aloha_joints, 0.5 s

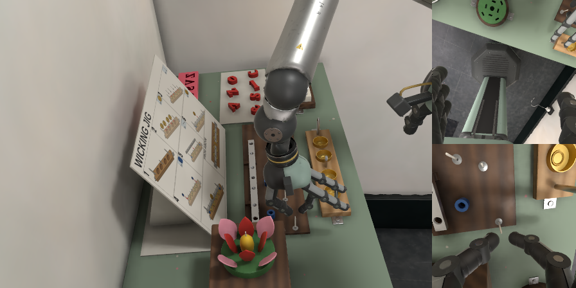R joints -56 145 34 109 -51 23 -11, 479 -261 72, -14 4 -99, -96 24 14, 10, tips 0 -15 144, 23 103 129, 0 13 146, -23 99 132. L joints 140 5 -93 112 -69 46 -66, 329 -67 335, 0 0 -100, 0 -100 0, 126, tips 0 76 145, 23 -74 147, 0 -74 147, -23 -74 147. Torso joints 739. Base. Camera 698 357 800, -9 -77 -63, -97 22 -12
[2.444, 0.088, -1.622, 1.948, -1.204, 0.807, -1.148, 1.00, 0.000, 0.076, 0.145, 0.023, -0.074, 0.147, 0.000, -0.074, 0.147, -0.023, -0.074, 0.147, -0.983, 2.531, 0.602, 1.898, -0.889, 0.409, -0.188, 0.08, 0.000, -0.015, 0.144, 0.023, 0.103, 0.129, 0.000, 0.013, 0.146, -0.023, 0.099, 0.132, 0.739, 0.000, 0.000, 0.000]

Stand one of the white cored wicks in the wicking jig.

[2.444, 0.088, -1.623, 1.947, -1.204, 0.807, -1.148, 1.00, 0.000, 0.076, 0.145, 0.023, -0.074, 0.147, 0.000, -0.074, 0.147, -0.023, -0.074, 0.147, -1.009, 2.530, 0.595, 1.895, -0.866, 0.375, -0.187, 0.10, 0.000, -0.016, 0.145, 0.023, 0.103, 0.130, 0.000, 0.015, 0.146, -0.023, 0.100, 0.131, 0.739, 0.000, 0.000, 0.000]
